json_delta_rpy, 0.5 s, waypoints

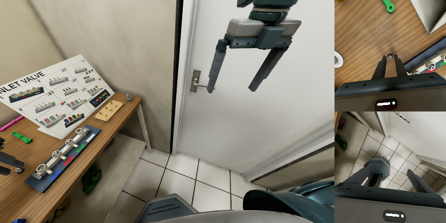R 391 -267 316, 0 0 -100, -12 -99 0, 128. L 386 565 38, 0 0 -100, 50 -87 0, 29. Base. Camera 132 -13 514, 69 -12 -72, -18 -98 0

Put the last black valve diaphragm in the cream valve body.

{"right": {"position": {"x": -0.1, "y": 0.2, "z": 0.1}}, "left": {"position": {"x": -0.4, "y": 0.2, "z": -14.7}}}
